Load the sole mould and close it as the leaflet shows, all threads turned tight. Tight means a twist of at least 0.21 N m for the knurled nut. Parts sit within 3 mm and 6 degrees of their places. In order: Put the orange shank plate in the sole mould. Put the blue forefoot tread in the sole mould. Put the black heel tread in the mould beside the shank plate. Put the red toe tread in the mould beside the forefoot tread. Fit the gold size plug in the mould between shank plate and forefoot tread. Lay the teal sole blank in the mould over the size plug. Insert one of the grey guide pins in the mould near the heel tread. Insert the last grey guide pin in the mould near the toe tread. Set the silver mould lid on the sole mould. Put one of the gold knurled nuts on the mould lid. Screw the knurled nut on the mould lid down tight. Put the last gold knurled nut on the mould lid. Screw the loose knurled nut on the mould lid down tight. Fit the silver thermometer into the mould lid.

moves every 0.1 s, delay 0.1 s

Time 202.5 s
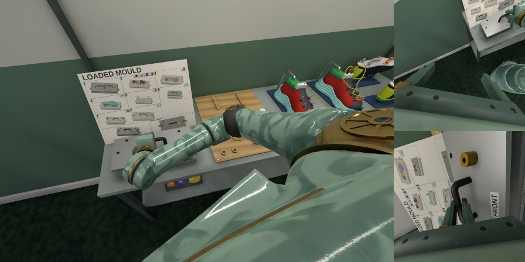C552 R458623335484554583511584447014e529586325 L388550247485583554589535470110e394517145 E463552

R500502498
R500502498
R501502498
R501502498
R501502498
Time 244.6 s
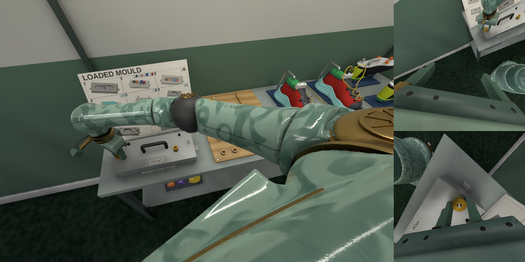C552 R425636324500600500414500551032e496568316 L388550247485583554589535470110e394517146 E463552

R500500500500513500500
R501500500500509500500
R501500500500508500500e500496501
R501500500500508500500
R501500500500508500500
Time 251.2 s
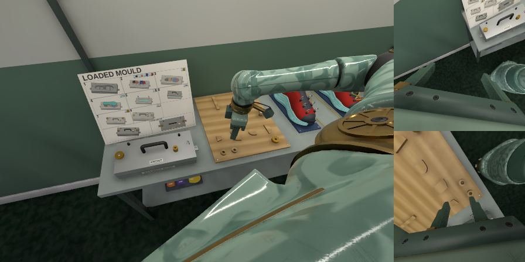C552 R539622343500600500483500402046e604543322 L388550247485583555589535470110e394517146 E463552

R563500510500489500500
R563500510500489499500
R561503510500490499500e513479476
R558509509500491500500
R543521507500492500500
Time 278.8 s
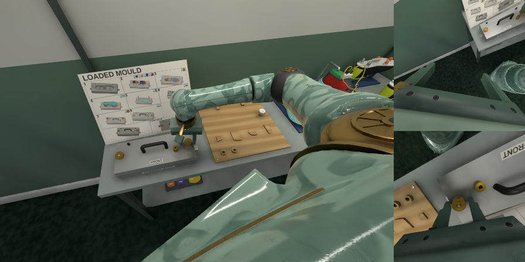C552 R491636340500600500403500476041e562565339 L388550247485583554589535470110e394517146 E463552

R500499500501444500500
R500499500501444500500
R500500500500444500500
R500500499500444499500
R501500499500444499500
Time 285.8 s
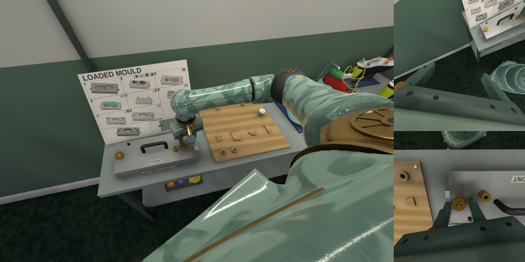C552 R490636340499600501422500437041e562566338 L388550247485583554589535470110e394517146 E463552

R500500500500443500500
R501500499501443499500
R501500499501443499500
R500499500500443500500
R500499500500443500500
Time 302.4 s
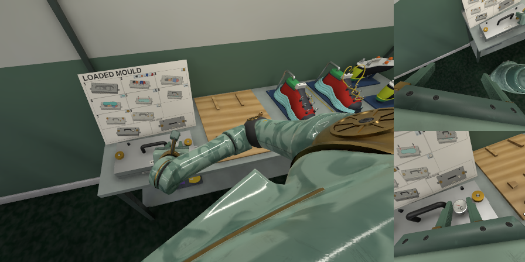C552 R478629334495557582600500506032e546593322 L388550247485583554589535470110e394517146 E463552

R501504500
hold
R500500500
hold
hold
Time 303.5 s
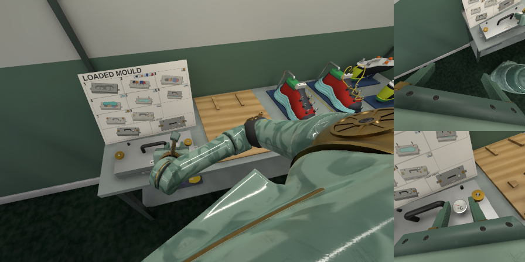C552 R479629334495557582600500506042e546593322 L388550247485583554589535470110e394517146 E463552

hold
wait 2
R500485500
R503470501
R518462506
R536465513e540502495
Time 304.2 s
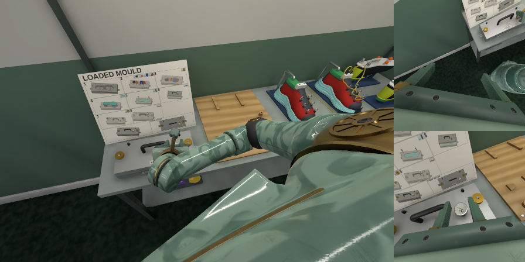C552 R479623334495557582600500506040e547594321 L388550247485583554589535470110e394517146 E463552

R551476519e555489503
R559487522
R555494521
R546496518
R534497513
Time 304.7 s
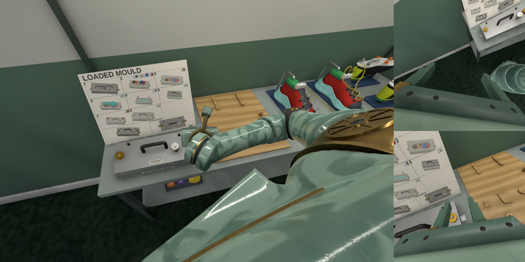C552 R505612344495557582600500506040e578579326 L388550247485582555589535470110e393517146 E463552

R523498508
R512499504
hold
hold
hold
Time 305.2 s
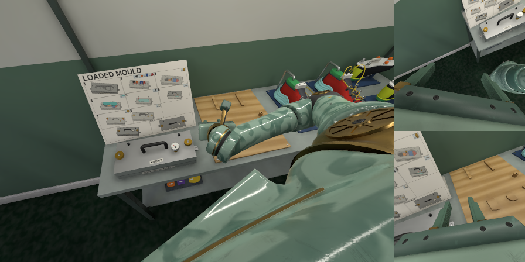C552 R514612347495557582600500506040e585573326 L388550247485583555589535470110e394517146 E463552

hold
R501500500
hold
hold
hold
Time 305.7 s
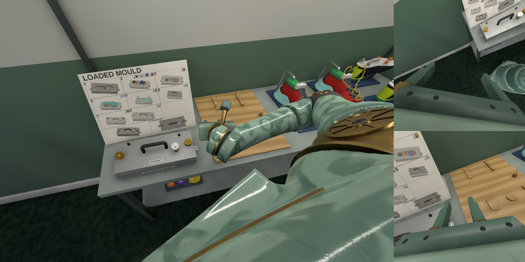C552 R514612347495557582600500506040e585573326 L388550247485583554589535470110e394517146 E463552

hold
hold
hold
hold
hold
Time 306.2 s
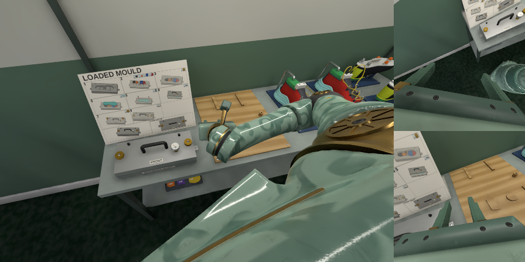C552 R514612347495557582600500506040e585573326 L388550247485583554589535470110e394517146 E463552

done
